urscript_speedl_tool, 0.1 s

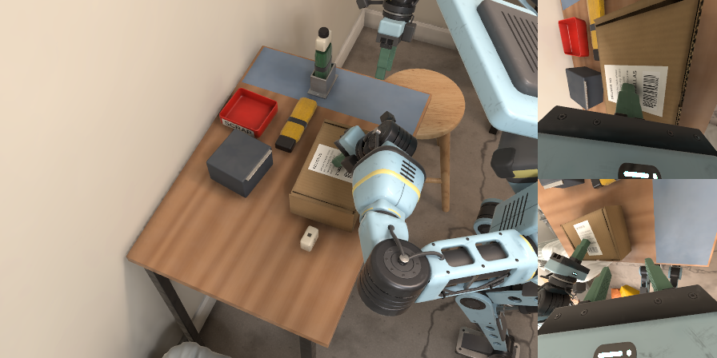R 195 985 924, -18 88 -43, 36 47 81, 60. L 84 1085 743, -45 81 38, 61 59 -53, 0. Base. Camera 1944, -6 84 54, 100 7 0

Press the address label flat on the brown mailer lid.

speedl(in_tool([0.000, 0.000, 0.000, 0.00, 0.00, 0.00]), a=5) # right
rq_move(116) # right
speedl(in_tool([0.005, -0.027, -0.074, 0.00, 0.00, 0.00]), a=5) # left
rq_move(255) # left
set_base([0.000, 0.000, 0.00])
